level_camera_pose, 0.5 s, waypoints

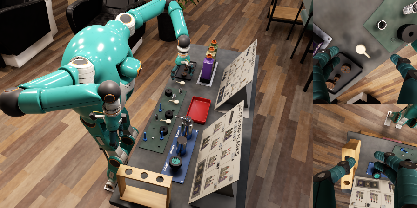R -147 774 629, 0 100 0, 5 0 100, 36, tips 0 -27 145, 12 26 147, -12 26 147. L 160 974 1293, 3 100 1, -92 3 -38, 102, tips 0 61 146, 12 -58 147, -12 -58 147. Base. Camera 1866, 0 69 73, 100 0 0
R463693407500600500505500600036t500500500i500500500m500500500 L540744573503600501408503462102t500500500i500500500m500500500 B500500500

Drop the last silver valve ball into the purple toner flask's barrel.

L530741548501600502421502439068t500487500i500522489m500523488
